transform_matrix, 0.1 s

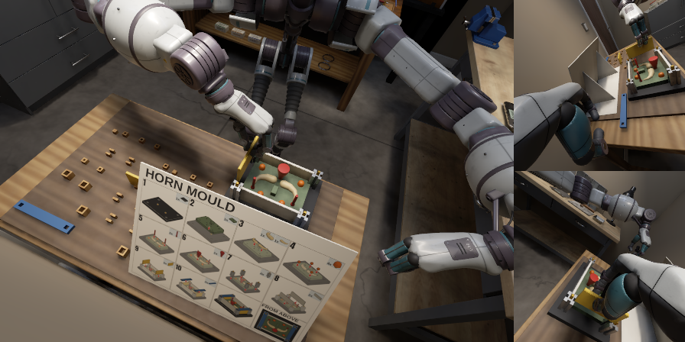R 697 -58 962, 2 8 -100, 23 97 8, 2, tips 21 46 153, 33 68 155, 9 69 154. L 930 301 956, 3 -13 -99, -26 96 -13, 8, tips 24 -38 133, 26 -79 135, 9 -54 93. Base. Camera 1135 -41 1494, -57 1 -82, -16 98 13
right matrix: -0.974 0.226 0.024 0.697 0.227 0.971 0.077 -0.058 -0.006 0.080 -0.997 0.962; gripper: 0.002; thumb: 0.021 0.046 0.153; index: 0.033 0.068 0.155; middle: 0.009 0.069 0.154
left matrix: -0.966 -0.256 0.026 0.930 -0.258 0.957 -0.132 0.301 0.009 -0.134 -0.991 0.956; gripper: 0.008; thumb: 0.024 -0.038 0.133; index: 0.026 -0.079 0.135; middle: 0.009 -0.054 0.093
base: 0.000 0.000 0.000

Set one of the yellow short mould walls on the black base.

right matrix: -0.972 0.233 0.024 0.696 0.234 0.969 0.076 -0.054 -0.006 0.080 -0.997 0.962; gripper: 0.000; thumb: 0.024 0.067 0.145; index: 0.032 0.057 0.151; middle: 0.008 0.058 0.149
left matrix: -0.966 -0.256 0.026 0.930 -0.257 0.957 -0.132 0.301 0.009 -0.134 -0.991 0.956; thumb: 0.024 -0.037 0.133
